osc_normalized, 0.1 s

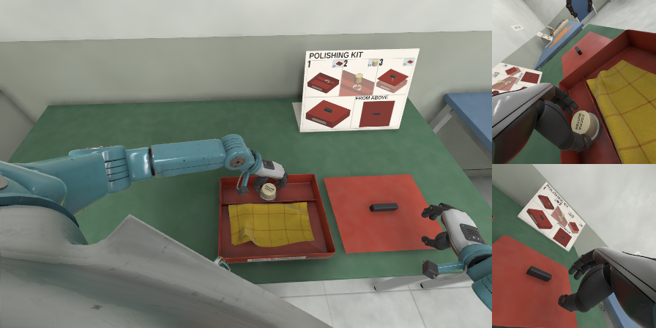R 475 -277 140, 35 3 -94, 93 10 35, 44, tips 15 17 124, 24 76 125, 6 76 125. L 450 131 53, 0 0 -100, -67 74 0, 55, tips 15 -10 124, 22 -80 126, 4 -80 126. Base. Camera 94 33 675, 52 27 -81, 46 -89 0

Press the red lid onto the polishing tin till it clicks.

[0.046, 0.029, -0.015, -0.013, 0.041, 0.056, 0.09, 0.000, 0.000, 0.000, 0.000, 0.000, 0.000, 0.000, 0.000, 0.000, -0.002, 0.004, 0.103, 0.000, 0.000, 0.000, -0.20, 0.000, 0.000, 0.000, 0.000, 0.000, 0.000, 0.000, 0.000, 0.000, 0.000, 0.000, 0.000]
